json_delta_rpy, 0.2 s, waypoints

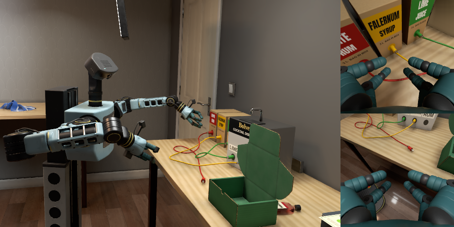R 352 -283 154, 51 64 -57, 78 -62 0, 33, tips 19 -25 109, 19 25 109, -19 21 131, -19 -21 131. L 557 453 134, 82 -13 -55, -21 -97 -8, 34, tips 19 25 110, 19 -25 109, -19 -21 131, -19 21 131. Base. Camera 507 -1488 546, -7 98 -18, 100 8 4

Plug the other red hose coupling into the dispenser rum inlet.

{"right": {"position": {"x": 0.7, "y": 0.4, "z": -0.1}, "rotation": {"roll": -0.1, "pitch": 0.2, "yaw": -0.8}, "grip": 0.29, "thumb": {"thumb_x": 0.0, "thumb_y": 0.4, "thumb_z": 0.5}, "index": {"index_x": 0.0, "index_y": -0.4, "index_z": 0.1}, "middle": {"middle_x": 0.0, "middle_y": 0.8, "middle_z": 0.8}, "ring": {"ring_x": 0.0, "ring_y": -0.1, "ring_z": 0.1}}, "left": {"position": {"x": -5.5, "y": -53.1, "z": 5.2}, "rotation": {"roll": -1.8, "pitch": -0.4, "yaw": -21.0}, "thumb": {"thumb_x": 0.0, "thumb_y": 0.1, "thumb_z": 0.1}, "index": {"index_x": 0.0, "index_y": -0.3, "index_z": 0.1}, "ring": {"ring_x": 0.0, "ring_y": 0.4, "ring_z": -0.8}}, "base": {"forward": -0.1, "left": 0.0, "turn_left": 0.0}}
